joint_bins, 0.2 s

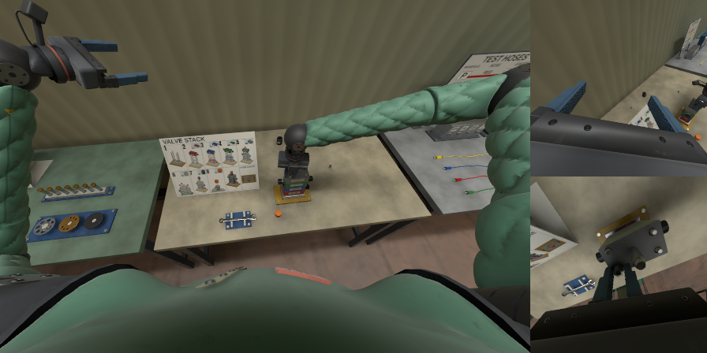R joints 90 40 -115 126 74 -70 -86, 559 -95 204, 0 0 -100, -9 -100 0, 20. L joints 12 53 17 136 -107 63 -15, 636 373 598, 80 -52 -30, -60 -72 -34, 110. Torso joints 862. Base. Head 1 55. Camera 134 4 810, 57 1 -82, 2 -100 0

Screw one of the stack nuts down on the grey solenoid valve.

133 126 122 128 130 132 47 47 128 128 128 128 128 128 128 255 128 128 128 128 128 128
